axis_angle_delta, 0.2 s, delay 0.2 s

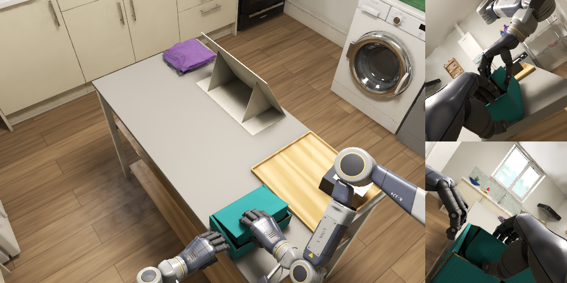R 506 47 103, 61 -3 -79, 79 -3 61, 48, tips 16 15 125, 21 78 125, 4 78 126, -12 77 122, -27 79 109. L 508 153 70, 0 -67 -74, 0 74 -67, 38, tips 15 -17 124, 21 -74 125, 5 -66 124, -13 -77 121, -28 -79 109. Base. Camera 162 429 1111, 53 -38 -76, -59 -81 0

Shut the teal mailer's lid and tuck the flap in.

right position: 0.0 0.0 -0.4; rotation: 0.07 1.00 0.05 2.9; gripper: 3.1; thumb: -0.1 0.6 -0.1; index: 0.0 -0.2 0.0; middle: 0.0 -0.3 -0.1; ring: 0.0 -0.1 0.0; little: 0.0 -0.1 0.0
left position: 0.0 0.9 1.1; rotation: 0.98 0.21 0.03 0.3; gripper: 4.3; thumb: 0.0 0.0 0.0; index: 0.0 -0.2 0.1; middle: 0.0 -1.0 0.2; ring: 0.0 -0.1 0.0; little: 0.0 0.1 0.0
base: 0.0 0.0 0.0
